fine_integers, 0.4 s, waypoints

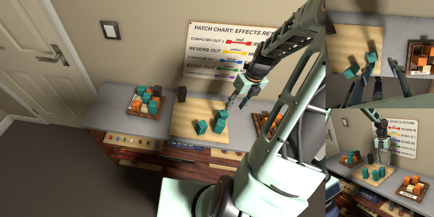R 475 -117 992, 0 -1 -100, 32 -95 1, 58. Base. Camera -8 147 1569, 58 10 -81, 16 -99 0
47533,-11690,99178,30954,5018,-34,5784,0,0,0

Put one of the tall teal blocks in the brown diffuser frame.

47973,-8649,98065,30988,5419,-68,5784,-2,1,3
